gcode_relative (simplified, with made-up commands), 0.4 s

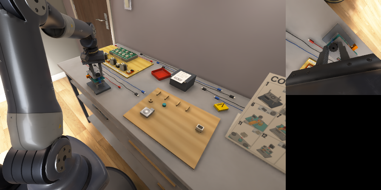R 457 277 124, 0 1 -100, -76 65 0, 31. Base. Camera 99 -297 522, 60 44 -67, 58 -81 0

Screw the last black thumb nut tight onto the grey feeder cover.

G91 G1 X-0.2 Y0.4 Z0.1 A-0.1 B0.1 C45.8 S30.6
